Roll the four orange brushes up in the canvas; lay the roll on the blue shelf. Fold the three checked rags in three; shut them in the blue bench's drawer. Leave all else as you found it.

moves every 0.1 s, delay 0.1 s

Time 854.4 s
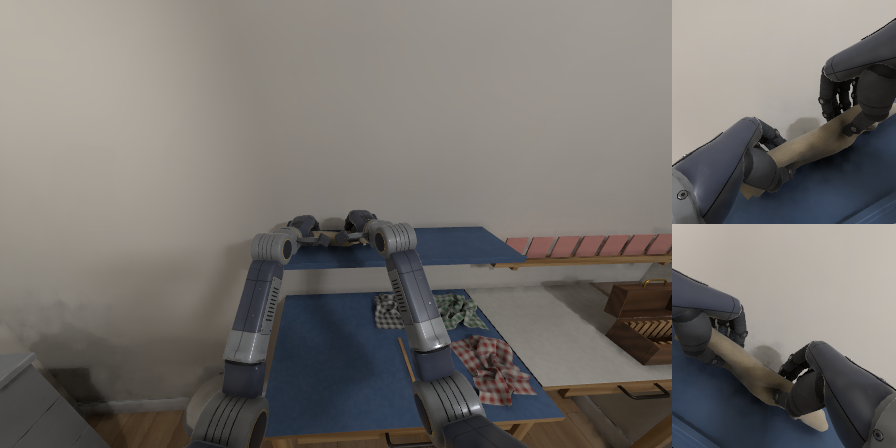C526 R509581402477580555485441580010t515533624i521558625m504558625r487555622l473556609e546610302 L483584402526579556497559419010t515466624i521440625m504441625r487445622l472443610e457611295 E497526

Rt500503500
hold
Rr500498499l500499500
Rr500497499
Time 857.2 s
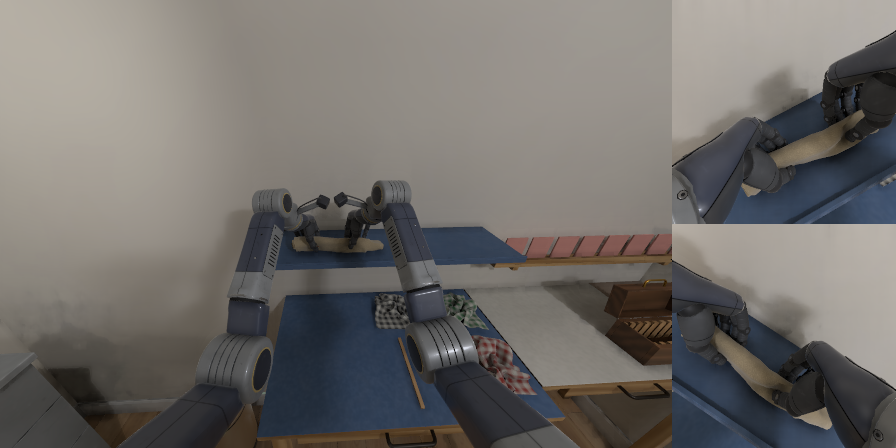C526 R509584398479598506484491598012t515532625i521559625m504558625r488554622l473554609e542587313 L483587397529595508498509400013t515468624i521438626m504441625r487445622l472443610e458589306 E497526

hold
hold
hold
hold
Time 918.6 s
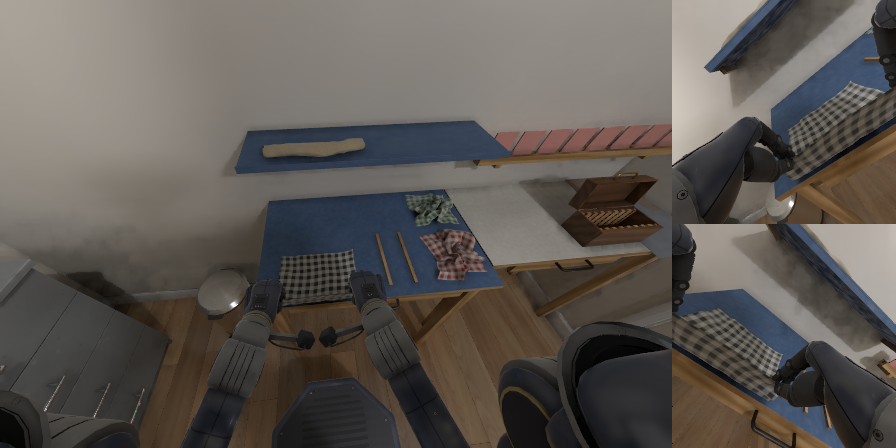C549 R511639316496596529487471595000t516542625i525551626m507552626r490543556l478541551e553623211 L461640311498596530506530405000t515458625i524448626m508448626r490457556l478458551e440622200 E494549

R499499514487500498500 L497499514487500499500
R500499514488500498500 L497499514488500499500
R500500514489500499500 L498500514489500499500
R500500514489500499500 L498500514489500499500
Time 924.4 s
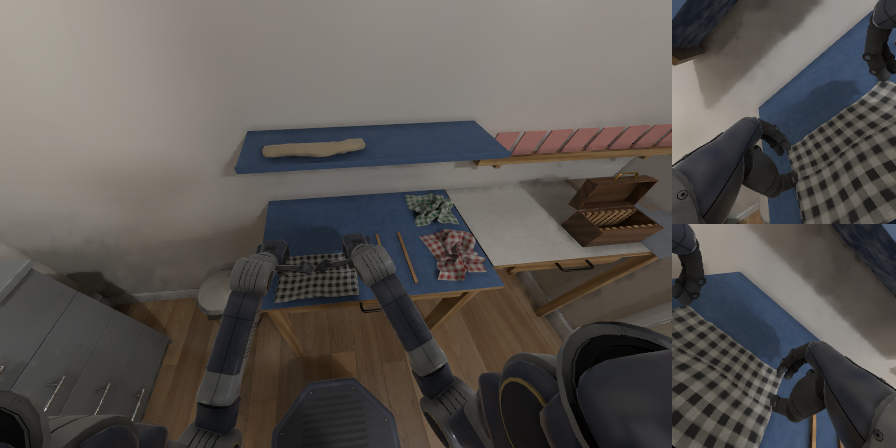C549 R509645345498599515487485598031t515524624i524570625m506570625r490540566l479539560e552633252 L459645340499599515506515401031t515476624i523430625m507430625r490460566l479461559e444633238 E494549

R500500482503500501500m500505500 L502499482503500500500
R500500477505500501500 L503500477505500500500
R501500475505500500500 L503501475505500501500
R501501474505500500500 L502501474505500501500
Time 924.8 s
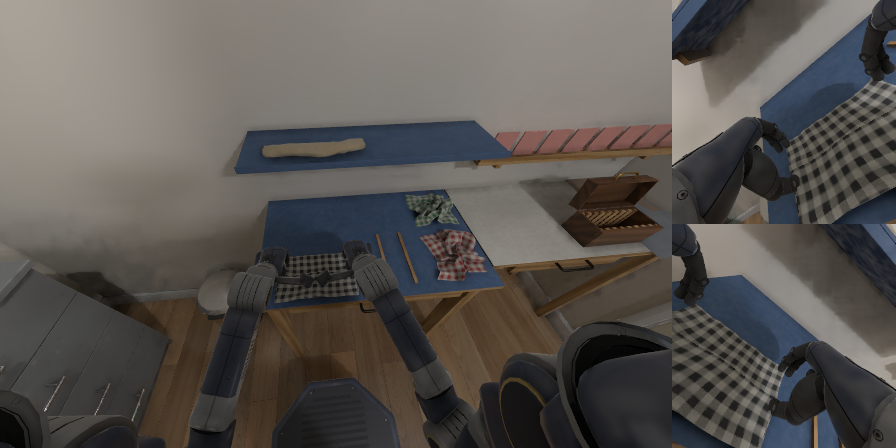C549 R509645339497598519487480597042t515518624i524575625m506576625r490540566l479539560e551633242 L460645334499598520506520402042t515482624i523425625m507425625r490460566l479461559e444632228 E494549

R501501474505500501500 L502500474505500500500
R500501474505500501500 L502501475505500500500
R500502475505500500500 L502503476505500501500
R501505478505501500500e498483461 L502505478505500501500
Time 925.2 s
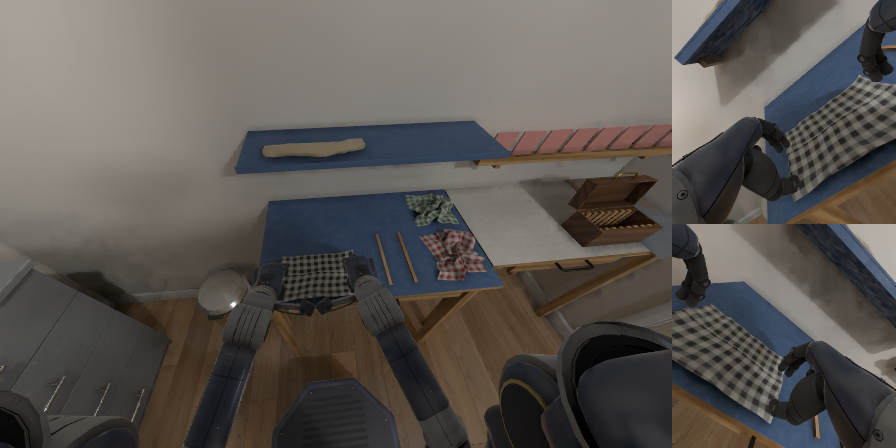C549 R509645326496596528487472595043t515518624i524576625m506576625r490540566l479539560e551627220 L461646322498596528506528404043t515482624i523424625m507424625r490460566l479461559e443626208 E494549

R501511484505501500500e497484467 L502511484505500500500
R501517490504500501500 L501517490504500500500
R500520494 L501520494
R500519497501500500500 L501519497501500501500
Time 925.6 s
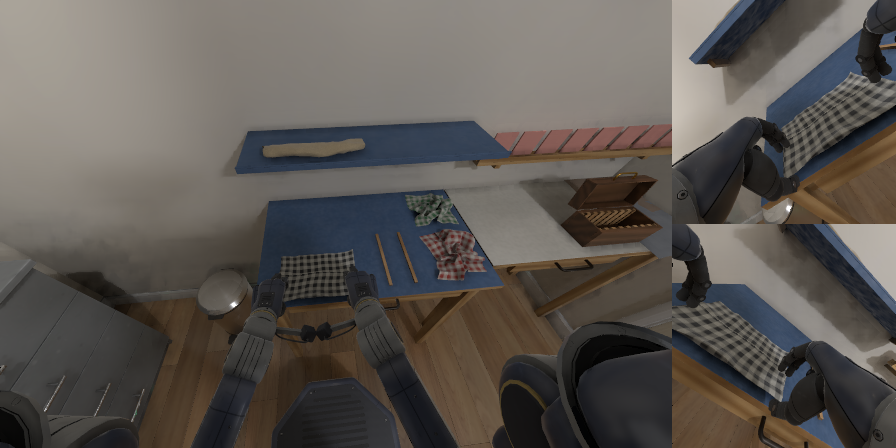C549 R509650321496594534487466593043t515518624i524576625m506576625r490540566l479539560e550622210 L461650316498594534506534406043t515482624i523424625m507424625r490460566l479461559e443622200 E494549

R501514499 L500514499
R501509500 L500508499
R500505500 L500504499
L500503500
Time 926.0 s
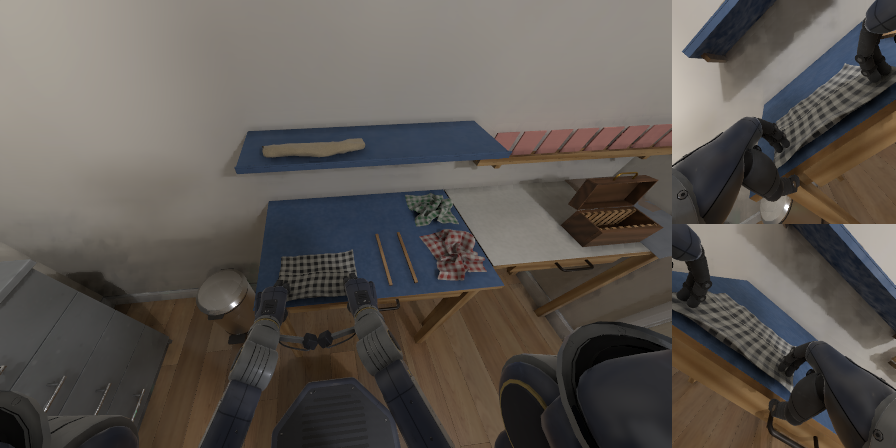C549 R509657320496594535487465593043t515518624i524576625m506576625r490540566l479539560e549621208 L461657315497594535505535407043t515482624i523424625m507424625r490460566l479461559e444620197 E494549

R500501499
hold
R500500500
hold
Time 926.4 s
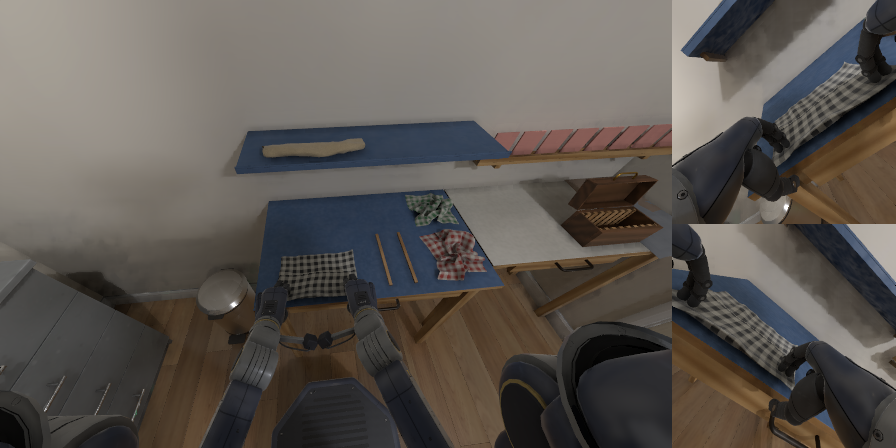C549 R509657320496594534487465593043t515518624i524576625m506576625r490540566l479539560e549620208 L461657315497594535505535407043t515482624i523424625m506424625r490460566l479461559e444620197 E494549

hold
hold
Lm499499500
L500501500
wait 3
Le491501502
Le482502504
Lm501500501e480502506
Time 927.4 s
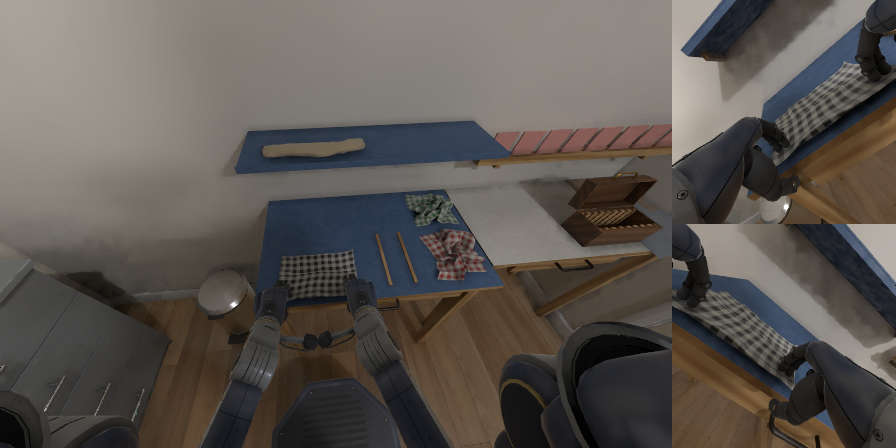C549 R509657320496594535487465593043t515518624i524576625m506576625r490540566l479539560e549620208 L461658315497594535505535407043t515482624i523424625m506424625r490460566l479461559e440621198 E494549

Le481502506
Le481502507
Le481502507
Le481501508
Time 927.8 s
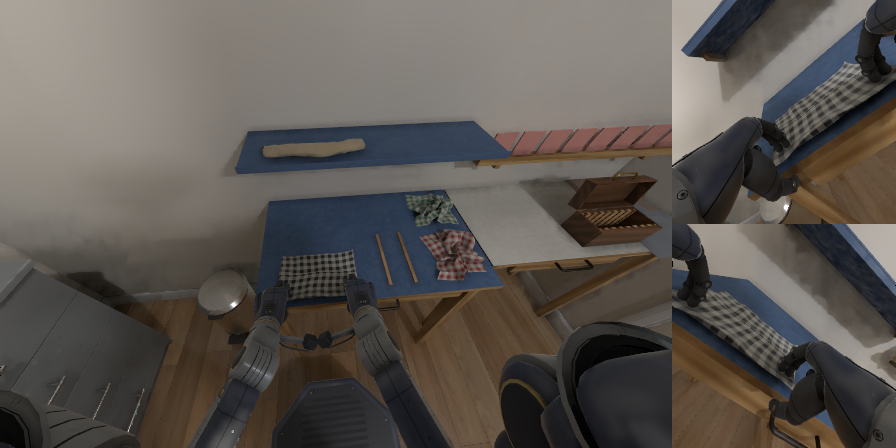C549 R509657320496594535487465593043t515518624i524576625m506576625r490540566l479539560e549621208 L461657316497593535505535407043t515482624i523424625m507424626r490460566l479461559e431621201 E494549

Le481501509
Lm500501500e484500508
Re510503504
Re518505508
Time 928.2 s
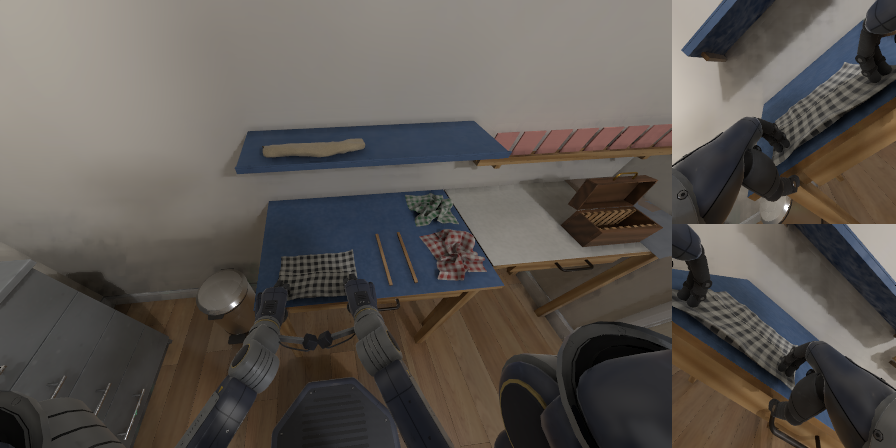C549 R509657320496594534487465593043t515518624i524576625m506576625r490540566l479539560e551621208 L461657316497593535505535407043t515482624i523424625m507424626r490460566l479461559e425622204 E494549

Re519505510
Re519504510
Re518504511
Re517504511
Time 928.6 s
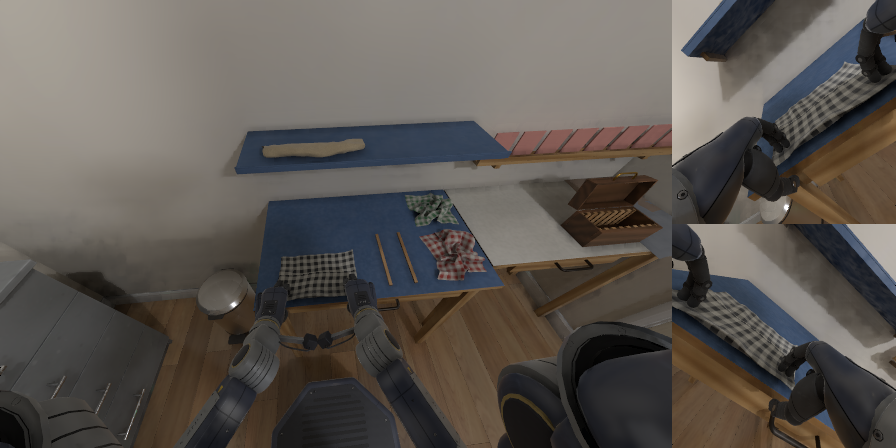C549 R509657320496594535487465593043t515518624i524576625m506576625r490540566l479539560e557623212 L461658316497594535506535407043t515482624i523424625m507424625r490460566l479461559e425622204 E494549

Re516504511 Lm499501500
Re515503511
R501500499501500500500t500507500i500494500m500494500e513501508 L500501499501500500500t500493500i500506500m500507500
R501500497503500500500t500512500i500489500m500488500e509498500 L500501497503500500500t500488500i500511500m500512500
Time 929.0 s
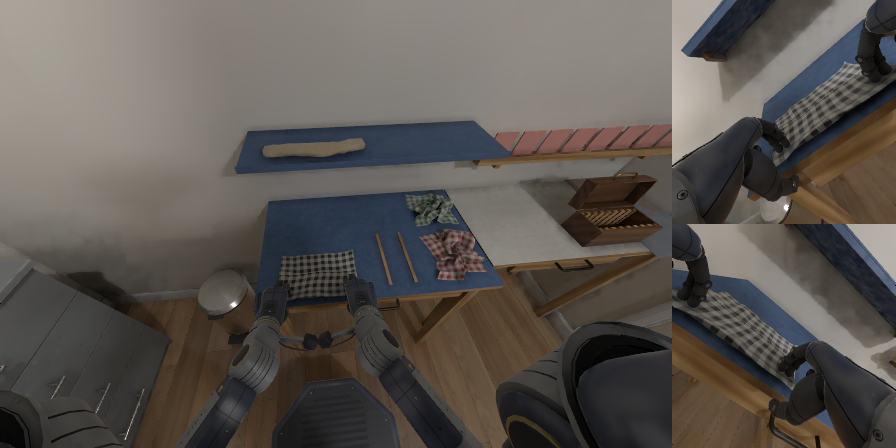C549 R509657320496594535487465593042t515518624i524575625m506576625r490540566l479539560e566624217 L461657316497593536505536407042t515482624i523425625m506424625r490460566l479461559e425621204 E494549

R501501495505500500500t500512500i500489500m500488500e505496494 L500501495504500500500t500488500i500511500m500513500
R500501495505500500500t500511500i500489500m500488500e506495493 L500502494505500500500t500489500i500511500m500500499
R500502495506500501500t500503499i500499500m500497499e506494494 L500503495506500501500t500496499i500501500m500504498
R501503495507500501500t501508498i499498499m500495498r500500498l500501498 L500503495506500501500t500493498i500503499m500507498r500500498l500500498e498494492
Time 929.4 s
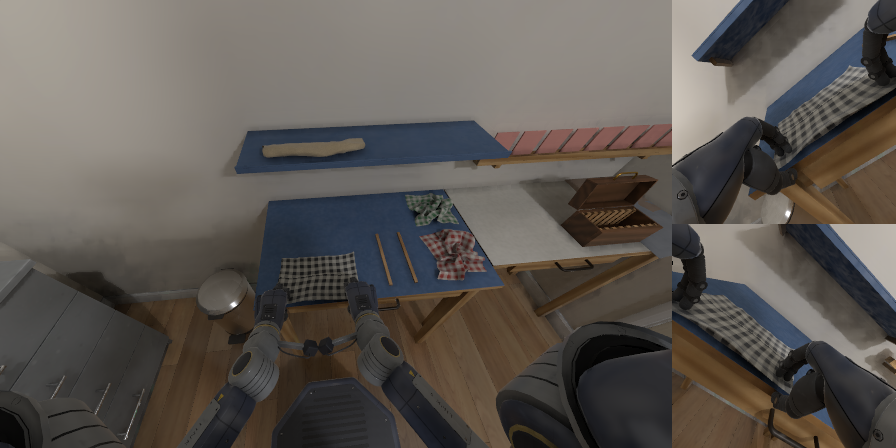C549 R509657319496591541488459590020t515529625i524563625m506566626r490540566l479539560e568622216 L461657315497591542505542409023t515472625i524436625m506431626r490460566l479461559e425619201 E494549

R501503495508500501500t501508498i499497499m500495498r500500497l500500497 L501503495508500501500t500493498i499504499m500508499r500500497l500500497e496494492
R500502494509500501500t501508498r500500497 L501502494510500501500
R500502494511501501500t500505499r500500497l500500498 L501503494511500501500r500500497l500499498
R501503494514501501500r500501498l500501498 L501503494513500501500t500497499i500503499m500504499l500499498
